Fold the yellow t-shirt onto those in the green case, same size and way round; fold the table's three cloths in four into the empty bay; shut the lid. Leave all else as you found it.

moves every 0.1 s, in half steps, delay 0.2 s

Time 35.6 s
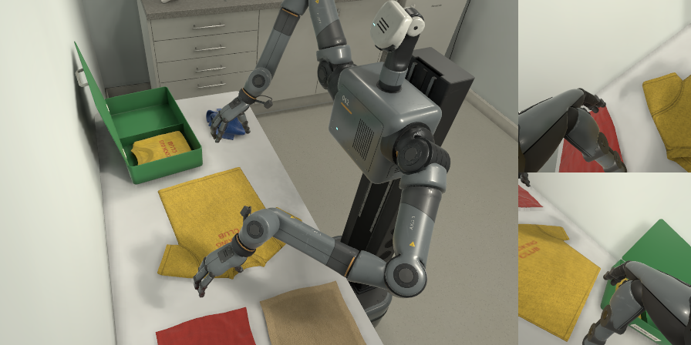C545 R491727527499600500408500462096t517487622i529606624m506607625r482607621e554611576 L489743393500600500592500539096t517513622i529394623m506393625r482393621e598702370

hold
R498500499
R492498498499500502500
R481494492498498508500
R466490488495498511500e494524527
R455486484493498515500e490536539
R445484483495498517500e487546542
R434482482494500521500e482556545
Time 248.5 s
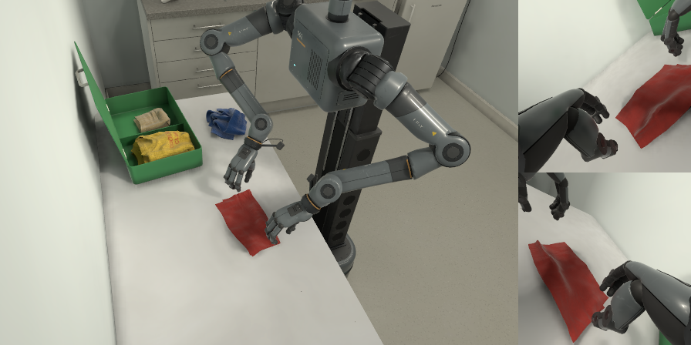C545 R501758494493599492442490419040t517518623i526575625m506575625r485576621e473671585 L534753438489599496594512532042t517482623i526424624m506424625r485424621e645675456

R477500487502466499500t500499500i500501500m500501500 L499486477501504496500t500501500m500499500r500499500
R477502485502466499500 L499488477501504496500
R478502483502466499500 L498490479501504496500i500499500
R480504483502464501500 L498488479501504496500
R482508482502464501500r500501500 L498488479t500501500r500499500
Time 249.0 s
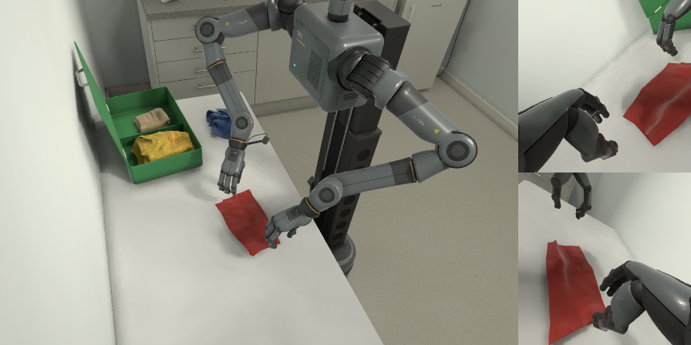C545 R495757491498600494471494405042t517518623i526576625m506576625r485576621e470661584 L533749432493600498596507529044t517484623i526423624m506423625r485423621e642667445

R482510482502466499500 L500490479501502496500
R483510480502466499500 L500490481501504496500
R484510478500466500500 L498492480
R486514479500466500500 L498492480501502498500m500499500
R486518479502464501500 L497492482501504496500
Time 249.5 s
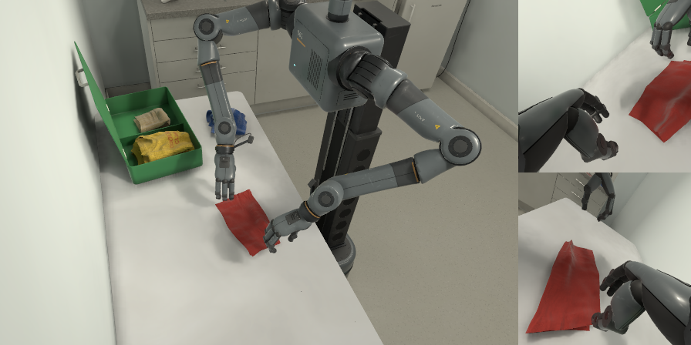C545 R490759486500600496503496400042t517517623i526576625m506576625r485577621e469656578 L533747426496600499597504526045t517484623i526422624m506422625r485422621e638659438

R486518477502466501500i500501500m500501500 L498494485499504496500
R489516480502470499500 L498496487
R493514483502474499500 L499496489501502498500
R493512488500480500500 L500496492
R495508490500486500500 L500498494501502498500
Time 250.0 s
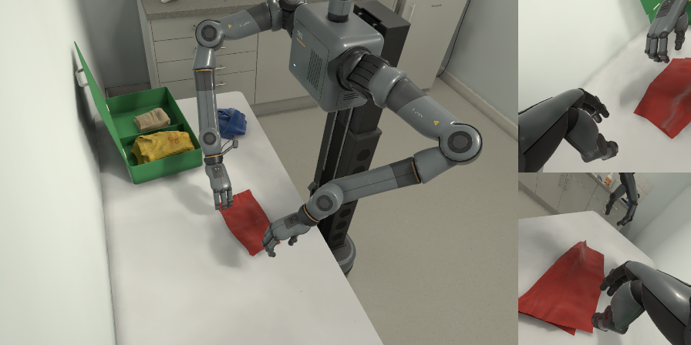C545 R486764480501600498534498406043t517517623i526577625m506577625r485577621e471658569 L532745422499600499597501523046t517484623i526422624m506421625r485422621e635653433

R497504495500492500500
hold
hold
hold
R500514500
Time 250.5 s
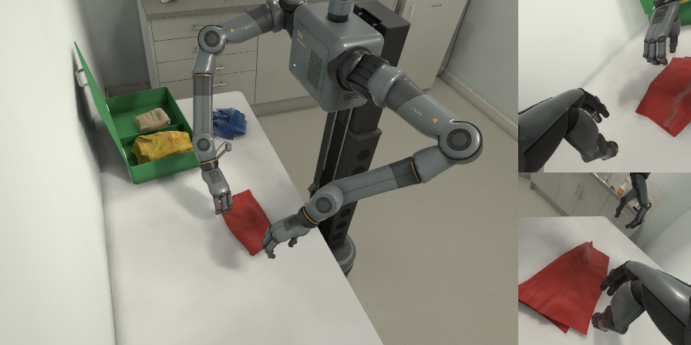C545 R485766478501600498545498411043t517517623i526577625m506577625r485577621e473660564 L532745420500600500598500522046t517484623i526422624m506421625r485422621e633651431

R498528499
R498532499
R499528498
R499522498
R500518500
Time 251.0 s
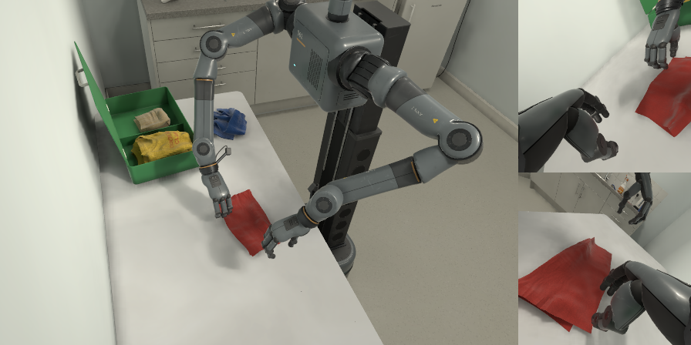C545 R485771478501600498545498411043t517517623i526577625m506577625r485577621e475664564 L532745420500600500598500522046t517484623i526422624m506421625r485422621e633651431

R500516500
R500512500
R500508500
hold
R499506502
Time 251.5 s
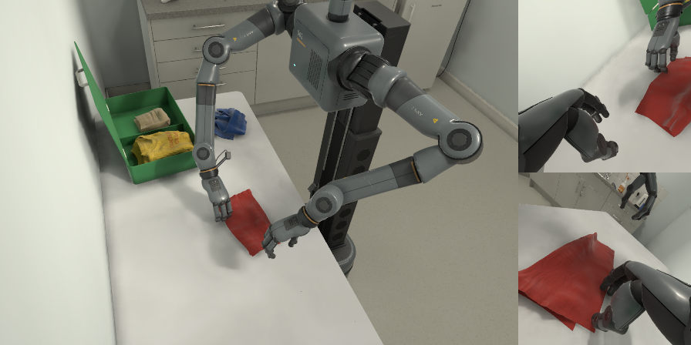C545 R485775477501600498544498410044t517517623i526577625m506577625r485577621e477668563 L532744420500600500598500522046t517484623i526422624m506421625r485422621e633651431

hold
Rt500502500i500498500m500499500r500495500
Rt501509499i500494499m500496499r501494500
Rt501516497i499491498m500494498
R502506501t501518496i499490498m500494498r500497500
Rt501514497i499492499m500495499r500496500
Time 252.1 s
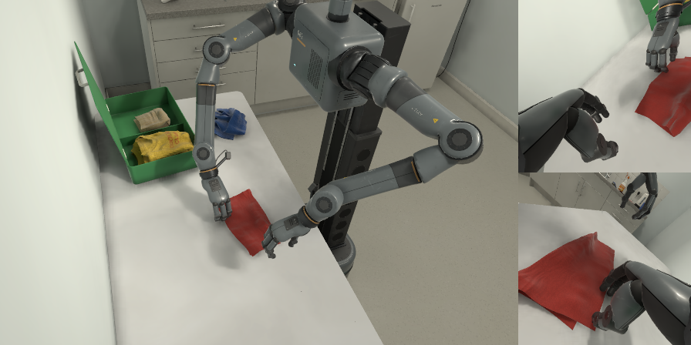C545 R484775477501600499544499410036t517521623i526573624m506575624r485572621e477668562 L532744421500600500598500522046t517484623i526422624m506421625r485422621e633651431

Rt501508499i500494500m500496500r500496500
Rt499486504i501507502m500502502r500503500
Ri501511502
Rt499489503i501509502m500501501r500501500
Rt499492502i500504501
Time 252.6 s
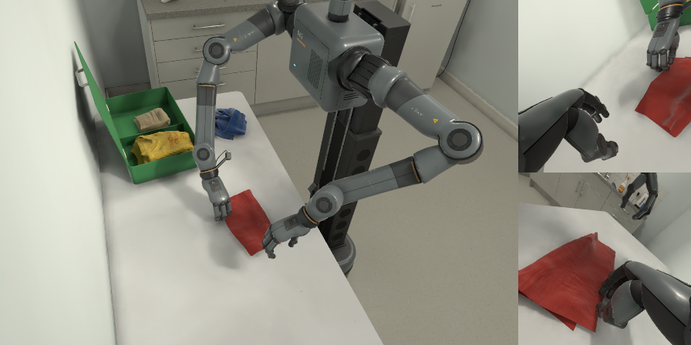C545 R485775477501600498545498410020t518532622i525567624m506570624r485570621e477669563 L532744420500600500598500522046t517484623i526422624m506421625r485422621e633651431

Rt499493501i500498500
Rt499493501i500497500m500499500
Rt499493501
Rt500498501r500497500
Rt500506499i500495499m500498499r500494500
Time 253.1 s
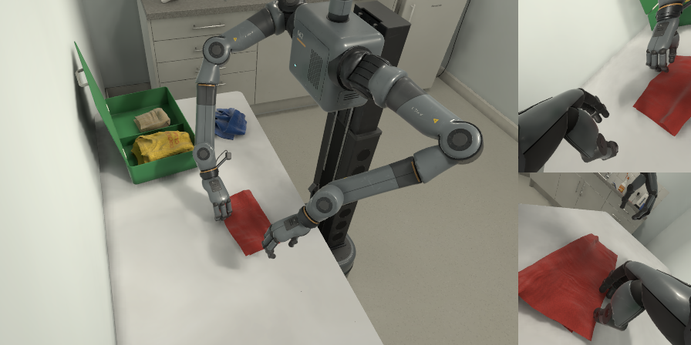C545 R485775477501600498544498410029t517525623i526571625m506570625r485570621e477668562 L533744420500600500598500522046t517484623i526422624m506421625r485422621e633651431

Rt501514497i499492498m500496499
Rt501518495i499490497m500494498
Ri499492498m500495499r500498500
Rt501508498r500498500
Rt501505499i500496499m500497500r500497500
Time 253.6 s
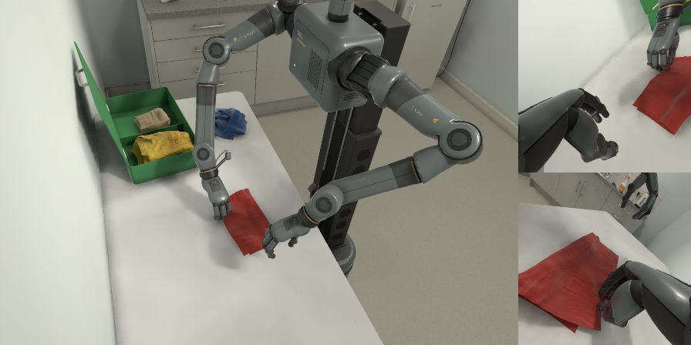C545 R485776477501600499544498410008t518539620i525562623m506565623r486564621e477668563 L532744420500600500598500522046t517484623i526422624m506421625r485422621e633651431

Ri500496499r500497500
Rt500502500i500497500m500498500r500497500
Rt500498502i500499501
Rt499496502i500500501m500500501r500498500
Rt500501500i500498499m500498500r500497500
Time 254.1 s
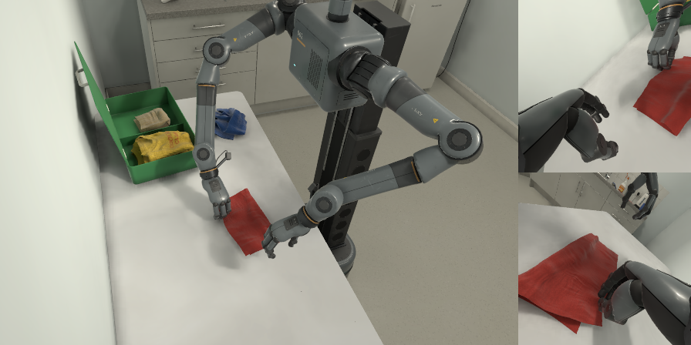C545 R485776477501600498545498410000t518543620i525558623m506561623r486560621e477669563 L532744420500600500598500522046t517484623i526422624m506421625r485422621e633651431

R498502499502500501500t501507498i500495499m500496500
Rt501508497i500495498
R500502500t501508497i500494498m500497499r500499500
Ri499494498m500498499r500498500
hold
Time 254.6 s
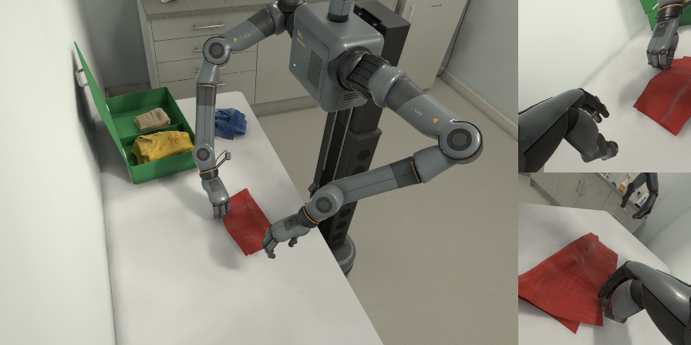C545 R484775477501600499544499410000t518544620i524557623m506557623r487557621e477668562 L532744420500600500598500522046t517484623i526422624m506421625r485422621e633651431

Rm500499500
Ri500495499
Rm500499500
Rt501506498r500499500
Ri500494498m500498500
hold
Rt502507498r500499500
R499500502
R501494502i499493498m500498499
R504486501t502507497r500499500
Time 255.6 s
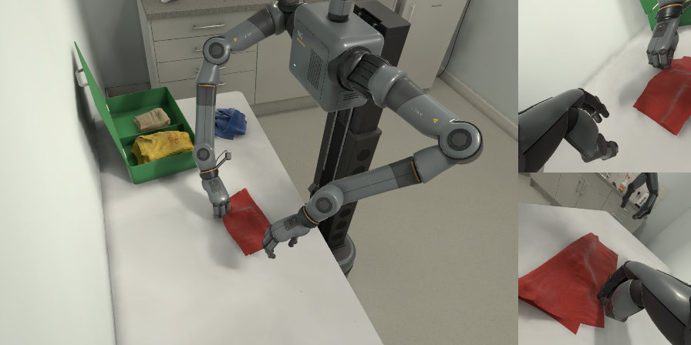C545 R485775477501600499544499410000t517546620i524555623m506555623r487554621e477668562 L532744420500600500598500522046t517484623i526422624m506421625r485422621e633651431

R506480502
R505476504t502508497m500497499r500499500
R507476504t500492504i500500501m500501502r500497500
R508482502t500495504i500498501m500498502r500495500
Rt501497503i500496501m500497501r500500499
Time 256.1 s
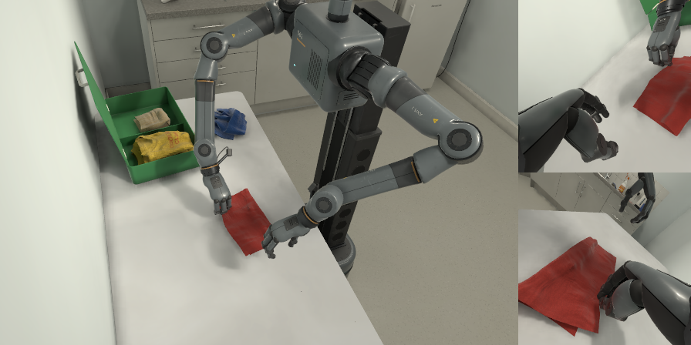C545 R486771478501600499544499410000t516546620i524555624m506555623r487552621e475664563 L532744420500600500598500522046t517484623i526422624m506421625r485422621e633651431

Rt501503499i500497499m500498499
Rt501511496i499492497m500496498r500502500
Rt501512496i499492497m500496499
Rt501507498i500495498m500497499
Rt501503500i500497499m500498500
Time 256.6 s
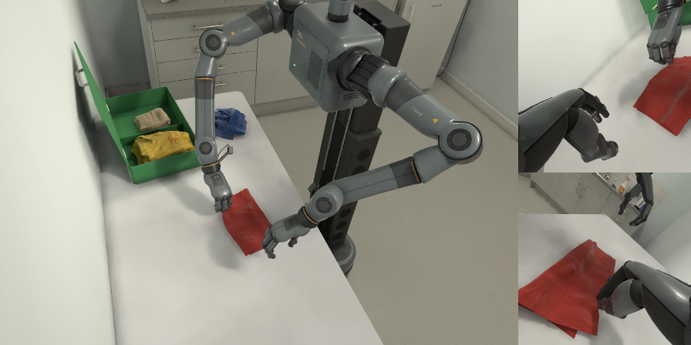C545 R486769478501600499545499410000t516543623i524553625m506552624r487551621e474662564 L532745420500600500598500522046t517484623i526422624m506421625r485422621e633651431

Rt501502499
R499500498i500498499
R499500498499502502500t501501499i500499499m500500499r500501500
R499500498t501500500
R497498495499504502500t500493500i501506500m500507500r499507500
R497500495t500497500i500502500m500503500r500503500
R497500495498504501500t500493500i501506500m500507500r499507500
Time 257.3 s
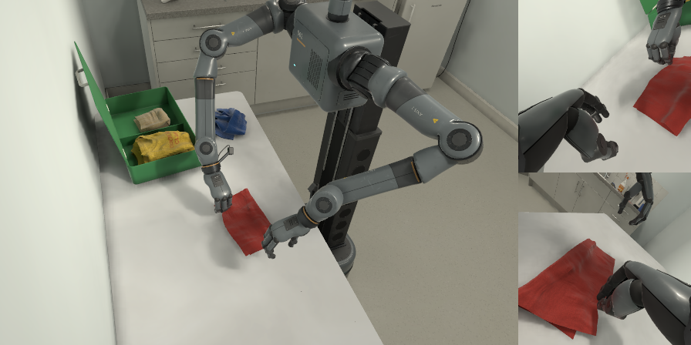C545 R486769477500600499544499410000t517541623i524554625m506552624r487552621e474662563 L532745420500600500598500522046t517484623i526422624m506421625r485422621e633651431

R497500495t500498500i500501500m500502500r500502500
R498500493499504502500t500493500i501506500m500507500r499507500
R498500493t500498500i500502500m500502500r500502500
R499500496499504502500t500493500i501506500m500506500r499506500
R499500496t500498500i500502500m500501500r500501500
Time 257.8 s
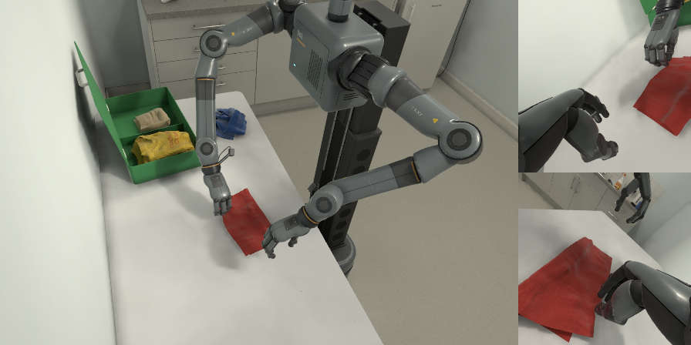C545 R485769476498600498540499409011t516533623i525560624m506561624r486561621e475663563 L532744420500600500598500522046t517484623i526422624m506421625r485422621e633651431

R499500496498504501500t500494500i501506500m500506500r499506500
R497500495t500499500i500502500m500502500r500502500
R497502495499504502500t500494500i501506500m500506500r499506500
R497500495t500498500i500501500m500501500r500501500
R499500496499504502500t500493500i501506500m500506500r499506500
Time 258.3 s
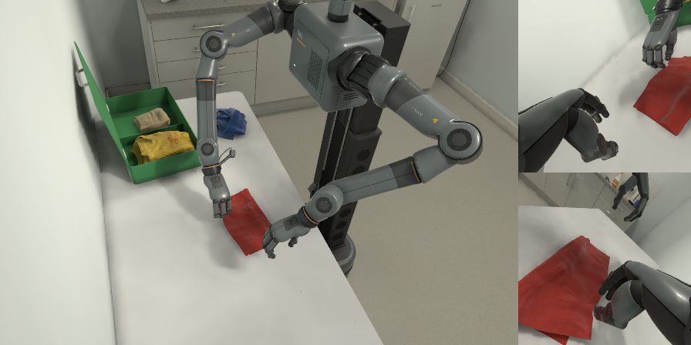C545 R485769474497600497538498407022t516528623i525566625m506566624r486566621e475664563 L532744420500600500598500522046t517484623i526422624m506421625r485422621e633651431

R499500496t501498500i500501500m500501500r500501500
R499502496499502502500t501494500i501506500m500506500r499506500
R497502495499504502500t500499500i500501500m500501500r500501500
R499502496498504501500t500494500i501506500m500506500r499506500
R499500496498504501500t500499500i500501500m500501500r500501500
